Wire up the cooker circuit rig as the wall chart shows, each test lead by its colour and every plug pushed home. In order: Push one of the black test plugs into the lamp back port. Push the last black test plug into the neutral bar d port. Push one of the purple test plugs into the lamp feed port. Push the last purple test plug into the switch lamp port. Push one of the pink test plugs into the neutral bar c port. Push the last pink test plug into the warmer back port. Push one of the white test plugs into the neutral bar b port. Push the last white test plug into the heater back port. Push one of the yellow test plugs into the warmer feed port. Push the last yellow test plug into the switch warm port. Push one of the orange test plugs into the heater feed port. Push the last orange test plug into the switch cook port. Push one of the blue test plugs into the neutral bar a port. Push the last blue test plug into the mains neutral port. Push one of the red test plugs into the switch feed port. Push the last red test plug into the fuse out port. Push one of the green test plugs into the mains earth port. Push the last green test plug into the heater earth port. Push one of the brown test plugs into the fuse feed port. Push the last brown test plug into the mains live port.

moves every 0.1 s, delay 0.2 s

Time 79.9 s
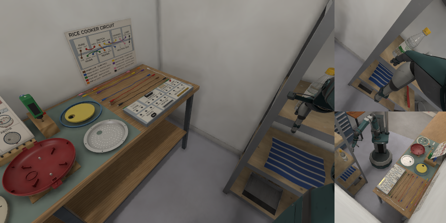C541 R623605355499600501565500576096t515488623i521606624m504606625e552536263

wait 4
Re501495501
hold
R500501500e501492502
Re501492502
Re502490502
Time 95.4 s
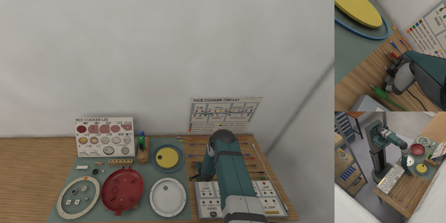C541 R553759381507600500499500600012t517528606i517566607m506543575e553618340

Rt501505500i501495500
R501499500t500503499i501494499
Ri501494500
Rt500501500i501495500
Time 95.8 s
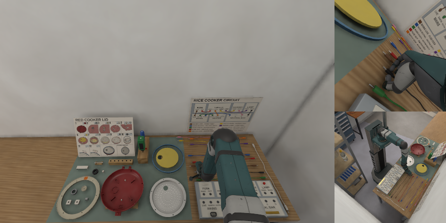C541 R554758381507600500499500600005t518533607i518561608m506543575e553617340

Rt500502500i500495500
Rt500503500i500495499
Rt500499499i500499499m500500499
Rt500501499i500498498m500500497
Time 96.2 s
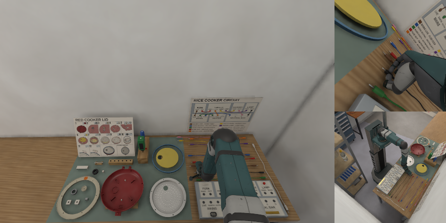C541 R554758381507600500499500600001t517534607i518556609m506543575e553617340

hold
Rt500503499i500497499m500500497
Rm500500497
Rm500500497
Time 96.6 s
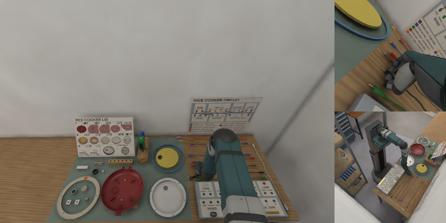C541 R554758381507600500499500600001t517534606i519556608m506544572e553617340

R500500500500501501500i501497498
R500500500500504503500
R500500500500507505500
R501501500501511507500
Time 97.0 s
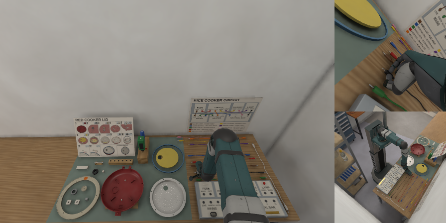C541 R554758381505600500502500600001t517534606i519556608m506544569e553617340

R501501499501514510500
R501501499502515511500
R500501499502515511500
R500501499503515511500
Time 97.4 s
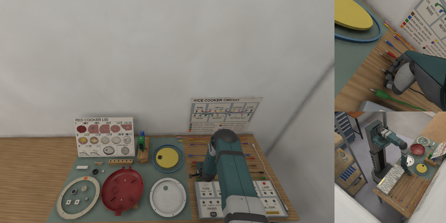C541 R553758381493600502520500598000t517534606i519556608m506544569e554618340

R501501500504515511500
R501501500505515511500
R500501499505515511500
R500501499506514511500
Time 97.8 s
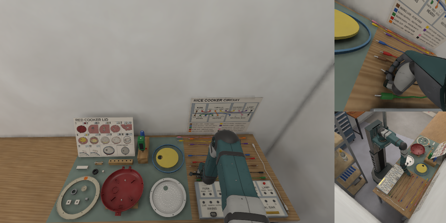C541 R553758381478597510541500591000t517534606i519556608m506544569e555620340

R500501499506514511500
R500501499507513511500
R500501499508513511500
R500502499509512511500
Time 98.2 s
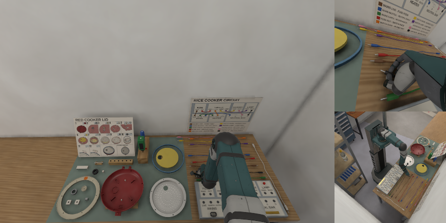C541 R552758381466591524558500581000t517534606i519556608m506544569e556623340

R500502499510512511500
R500502499511511511500
R500501500511509510500
R500501500508507508500
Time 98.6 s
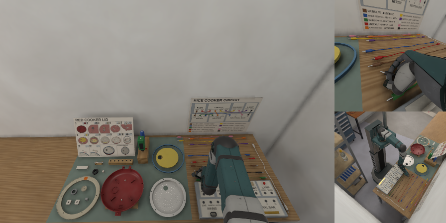C541 R552758381458580543571500570000t517534606i519556608m506544569e556630339

R500501500506505505500
R501501500
R501501500501501501500
hold
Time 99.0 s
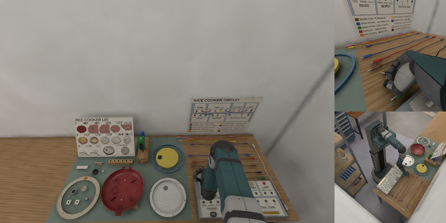C541 R552758382455572553576500565000t517534606i519556608m506544569e556634339

hold
Rt501501499i500498499
Rt500501500i500499500
Rt500499500i500501500
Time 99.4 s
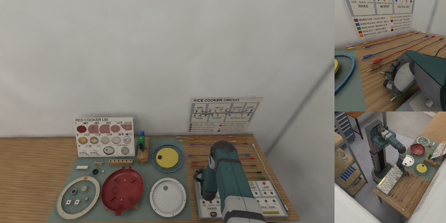C541 R552758382455572553576500565001t518534606i519556608m506544569e556634339

Rt500496500i500503500
Rt500494500i500506500
Rt499492500i499511499m500500503
Rt500497500i499508499m500500504
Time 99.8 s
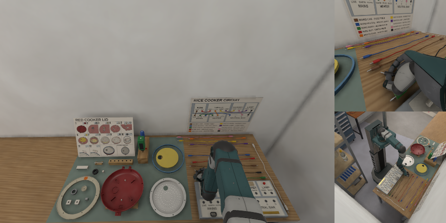C541 R552758382455572553576500565006t518531606i519559608m506544569e556634339

Ri499504500m500500504
Rm500500503
Rt500501500m500500503
R500498500m500500503
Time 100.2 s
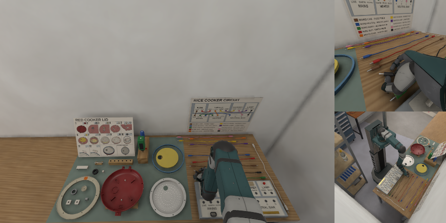C541 R552758382455572553576500565013t518527606i518566608m506543572e556634339

R500490500
R500482500500499498500m500501502
R500482501498495494500m500501500
R501488501495492490500m500500499
